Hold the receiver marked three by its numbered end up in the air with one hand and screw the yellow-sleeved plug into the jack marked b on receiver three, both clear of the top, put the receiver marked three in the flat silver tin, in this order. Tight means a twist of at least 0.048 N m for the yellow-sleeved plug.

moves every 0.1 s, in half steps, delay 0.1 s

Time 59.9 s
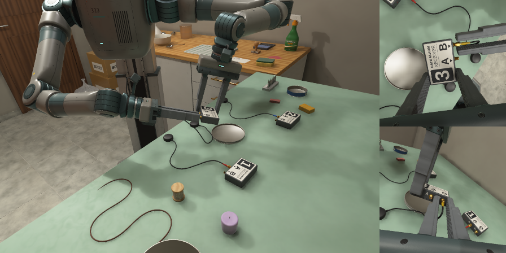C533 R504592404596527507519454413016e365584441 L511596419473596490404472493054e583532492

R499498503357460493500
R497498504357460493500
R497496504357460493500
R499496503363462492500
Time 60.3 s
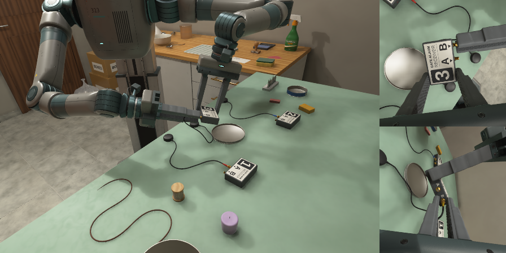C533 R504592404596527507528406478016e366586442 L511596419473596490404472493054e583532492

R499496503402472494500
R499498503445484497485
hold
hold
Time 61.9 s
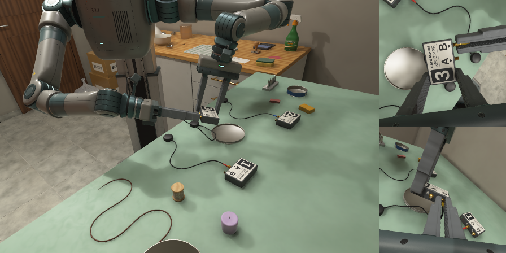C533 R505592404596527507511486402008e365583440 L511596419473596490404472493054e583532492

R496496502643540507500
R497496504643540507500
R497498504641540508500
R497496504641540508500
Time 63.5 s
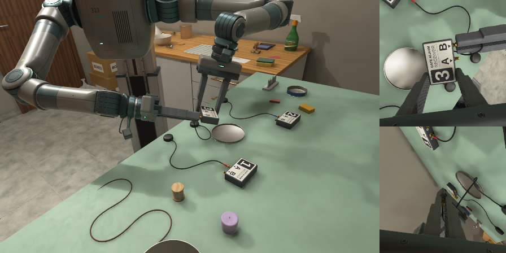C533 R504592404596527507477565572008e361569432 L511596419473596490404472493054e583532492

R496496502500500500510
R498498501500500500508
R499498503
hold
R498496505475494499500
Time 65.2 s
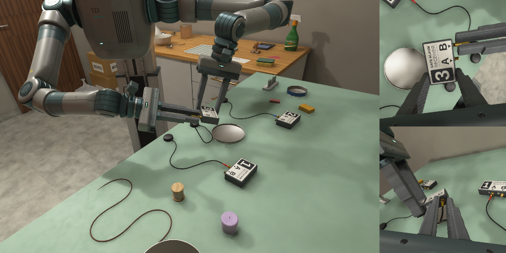C533 R505592404596527507498532405016e365582439 L511596419473596490404472493054e583532492

R496498502357460493500
R496498502359460492500
R498496501359460492500
R499498503357460493500
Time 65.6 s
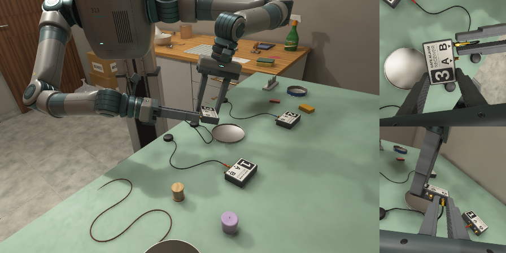C533 R504592404596527507519454413016e366585441 L511596419473596490404472493054e583532492

R499498503357460493500
R498498505357458493500
R497496504357458493500
R499496503381466492500
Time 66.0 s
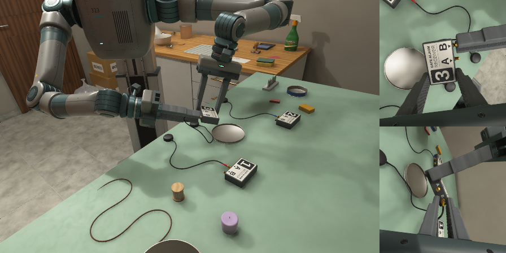C533 R504592404596527507528407478016e367586442 L511596419473596490404472493054e583532492

R498496501424478494500
R499498503463490498485
hold
hold
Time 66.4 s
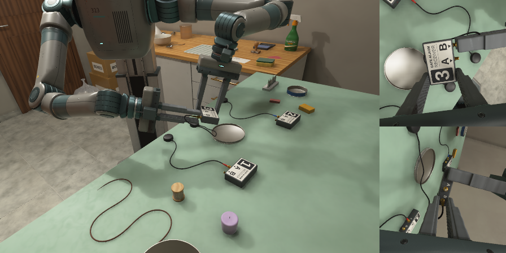C533 R505592404596527507525406523007e367587443 L511596419473596490404472493054e583532492

hold
hold
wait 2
R497498504521506501500
R497498504546512503500
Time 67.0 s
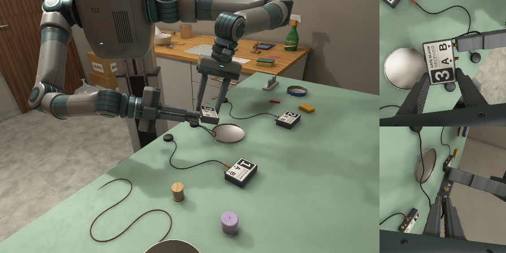C533 R505592404596527507525406523008e367587443 L511596419473596490404472493054e583532492

R497498504580522504500
R497498504606530505500
R497498504625536507500
R497496504632536508500
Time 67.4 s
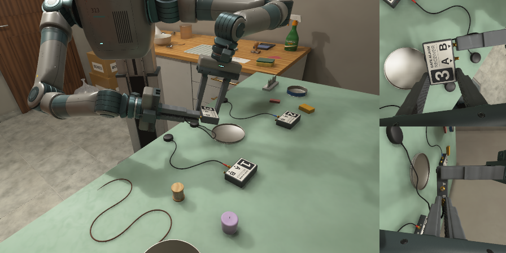C533 R505592404596527507528407476008e366586442 L511596420473596491404472493054e582532492

R498496501634538507500
R499496503636538506500
R497498504636538506500
R497498504636538506500
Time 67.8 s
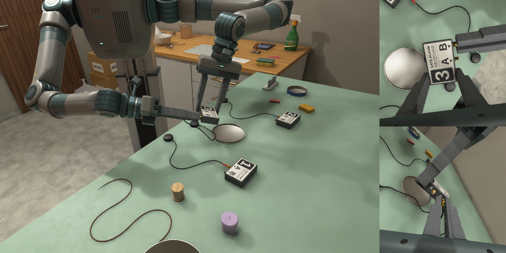C533 R505592404596527507519452415007e365584441 L511596419473596490404472493054e583532492

R497496504637538508500
R496496502637538508500
R496496502637538508500
R497498504633538505500
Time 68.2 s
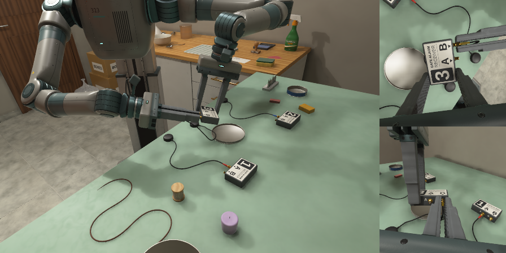C533 R505592404596527507499527404007e364581439 L511596419473596490404472493054e583532492

R496498502614532506500
R497498504588526504500
R497496504571520504500
R499496503563518503500
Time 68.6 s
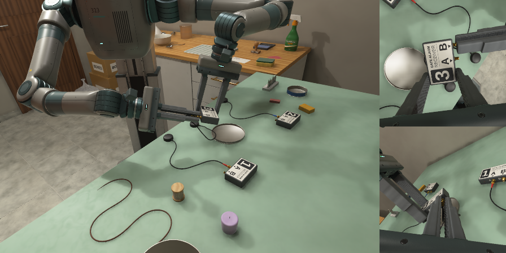C533 R505592404596527507483577438007e363579437 L511596419473596490404472493054e583532492

R499496503561516502500
R498498501559516503500
R496498502559516503500
R496498502559516503500
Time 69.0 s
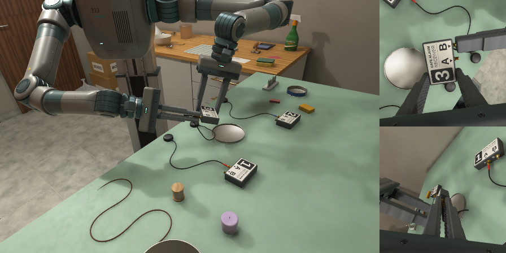C533 R505592404596527507476592470007e363577436 L511596419473596490404472493054e583532492

R496498502559518503500
R496496502559518503500
R496496502559518503500
R497496504557516504500
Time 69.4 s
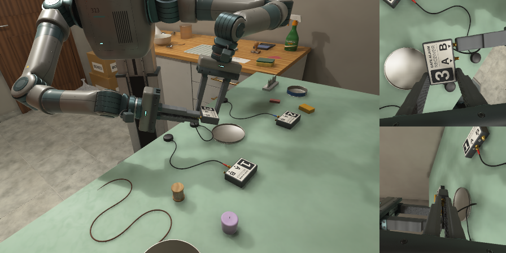C533 R505592404596527507473596505007e362575435 L511596419473596491404472493054e582532492

R497498504547512502500
R499498503484496499500
hold
hold
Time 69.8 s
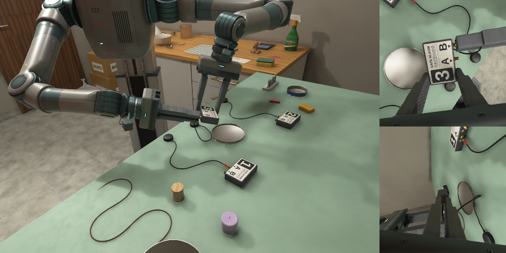C533 R505592404596527507472594519008e362574435 L511596419473596491404472493054e583532492

R497496504
hold
R497496504503500501500
R497498504513504500500
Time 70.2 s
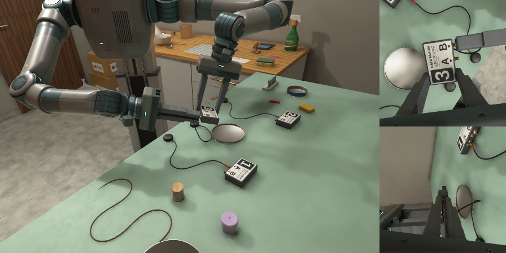C533 R505592404596527506473596511007e362575435 L511596419473596490404472493054e583532492

R497498504522506500500
R497498504527508501500
R497496504525506501500
hold
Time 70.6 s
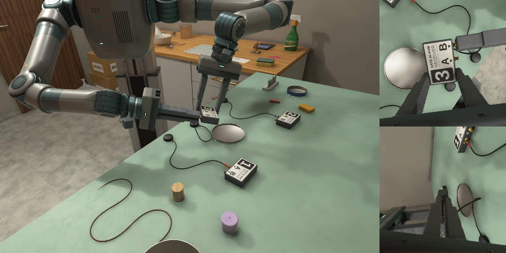C533 R505592404596527506472594522008e361574434 L511596420473596491404472493054e582532492

R499496503509502500500
hold
hold
hold
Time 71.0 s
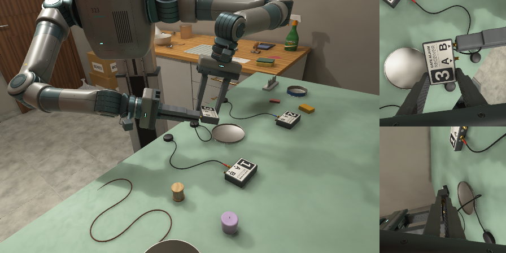C533 R505592404596527507472592527008e362573434 L511596419473596491404472493054e582532492

R496496502500500500512
hold
hold
hold
R497498504497500499500
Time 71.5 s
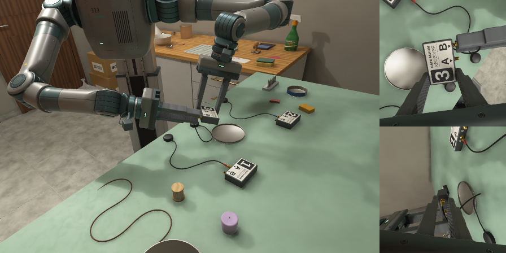C533 R504592404596527507472592527020e361573434 L511596419473596490404472493054e583532492

R495496503493498499500
R487494502486496498500
R479492501475494499500
R470490503463490498503 L499498503500498500500
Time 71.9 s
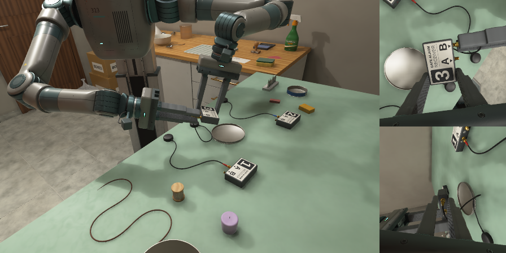C533 R503591404596527507472594520020e360574434 L511596419473596490404472493054e583532492

R466488503454488497500 L501500502501494497500
R461488501448486498503 L506504504505486496500
R458486500445484497500 L513510505507476492500
R453482503443484496506 L519516507511464490500
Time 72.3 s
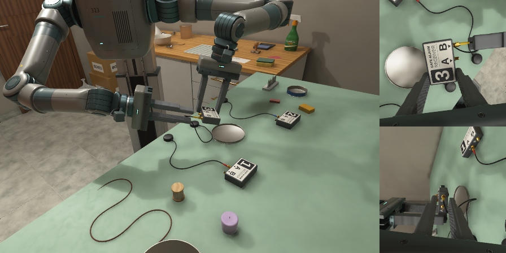C533 R497590404596527506473596492024e355575435 L512597420475596491404474486054e582533492

R443476505441482497500 L526520508514456487500
R431468509443484496507 L528522509515450484500
R423464510445484497500 L528524509514448482500
R427464510454486497503 L528524509512446483500
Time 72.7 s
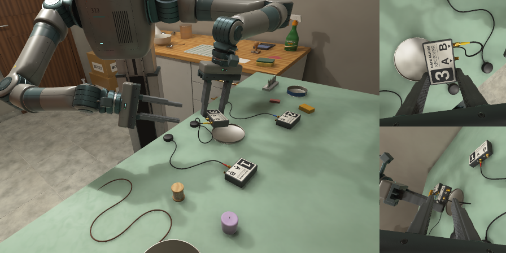C533 R487586404596527506478589459037e346576436 L517601421485599493410483459054e582534490

R440470509464490499500 L530524508512446483500
R460478508478492500500 L530522508509448482500
R478486506488496499500 L528520507507454483500
L521516508505462487500
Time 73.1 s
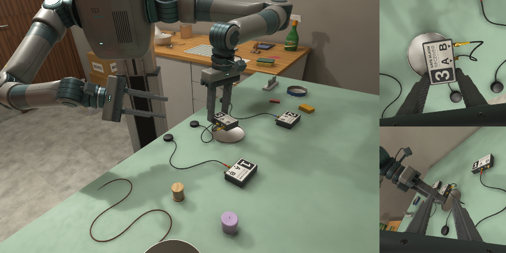C533 R480582405596527506481581444040e339574437 L522605422495600497425494434054e581535488

L516512506504472489500
L509506505502482495500
L504502503501490497500
hold
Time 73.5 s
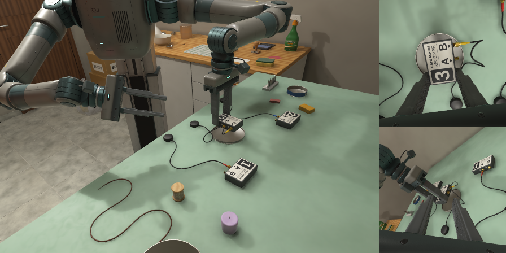C533 R479582405596527507481581444040e338575437 L524607422500600498434498425054e580536487

hold
hold
L499502503
L499510503
L499520503
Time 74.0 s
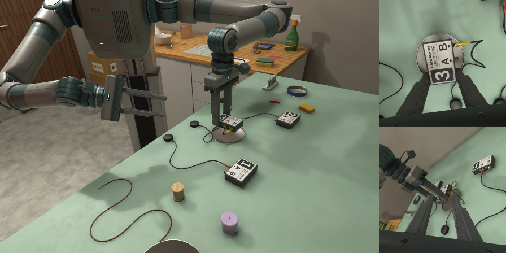C533 R479582405596527507481581444040e338575437 L524608422500600498435499424054e580536487

L499530503
L499532503
L500530504
L497524504
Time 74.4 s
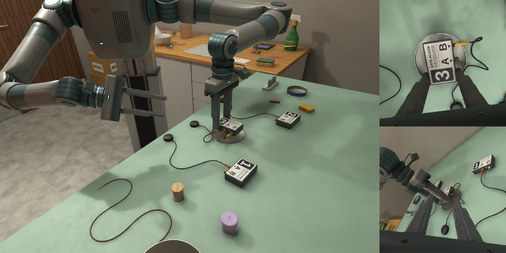C533 R479582405596527507481581444040e338575437 L524613422500600498435499424054e580538487

L497516504
hold
L499504503
hold
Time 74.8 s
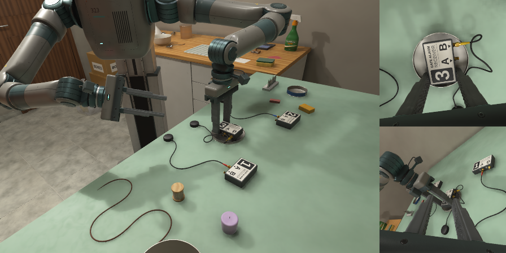C533 R479582405596527507481581444040e338575437 L524616422500600498435499424054e580539487

hold
hold
L498498501502500499510
hold
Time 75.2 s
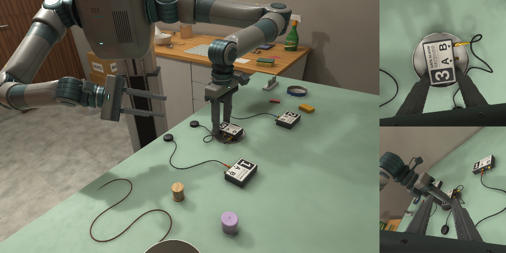C533 R479582405596527507481581444040e338575437 L524616423500600499435499424064e580539487

hold
hold
L499494503
L499490503
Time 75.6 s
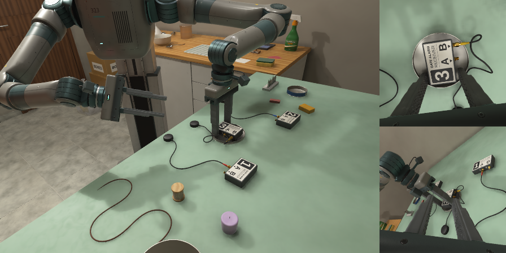C533 R479582405596527507481581444040e338575437 L524616422500600499435499424064e580539487

L499478503500500500505
L497462504
L496444502500500500507
L496426502
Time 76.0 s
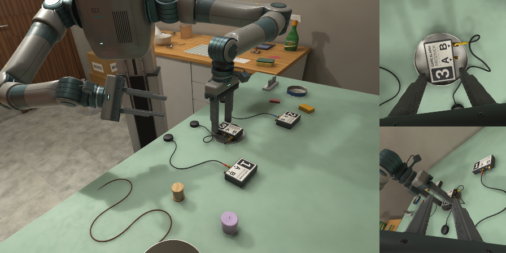C533 R479582405596527507481581444040e338575437 L524611422500600499435499424076e580538487

L499416503500500500507e500474496
L499414503
L499424503
L499442503
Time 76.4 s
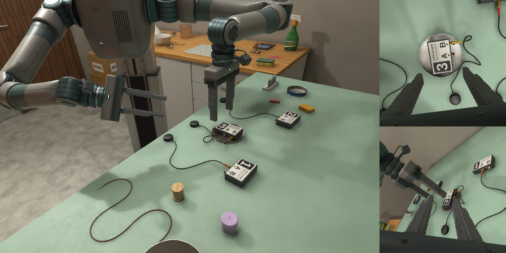C533 R479582405596527507481581444040e338575438 L524598422500600499435499424083e581533487

L499462503
hold
L499490503500500500503
hold
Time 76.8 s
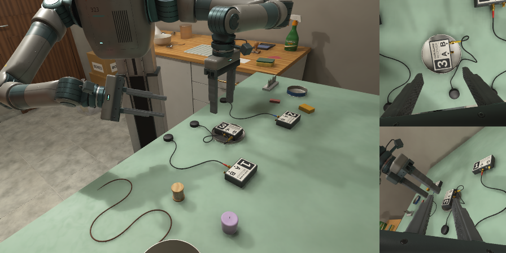C533 R479582405596527507481581444040e338575438 L524594423500600499435499424086e581532487

hold
hold
hold
hold
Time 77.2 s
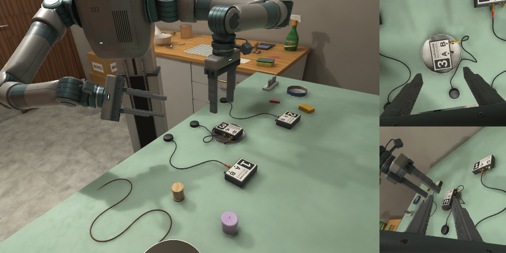C533 R479582405596527507481581444040e338575438 L525594423500600499435499424086e581532487

hold
hold
hold
hold
